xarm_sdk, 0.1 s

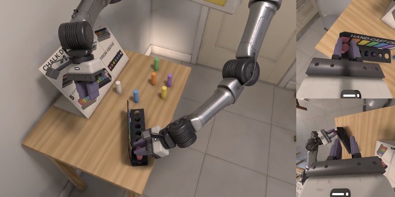R 778 -52 331, 38 37 -85, 27 -92 -28, 26. L 766 118 119, 52 -65 -56, -79 -62 0, 21. Base. Camera 1025 329 867, -50 -33 -80, -55 83 0
right.set_servo_cartesian([778.0, -51.6, 330.7, -161.7, -26.4, 7.7])
right.set_gripper_position(235)
left.set_servo_cartesian([766.1, 117.9, 119.3, -179.5, -56.1, -52.2])
left.set_gripper_position(185)
base.move(0.0, 0.0, 0.0)

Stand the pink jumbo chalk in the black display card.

right.set_servo_cartesian([778.1, -51.6, 330.8, -161.7, -26.4, 7.7])
left.set_servo_cartesian([766.1, 117.9, 103.3, -179.5, -56.1, -52.2])
left.set_gripper_position(115)
base.move(0.0, -0.1, 0.0)
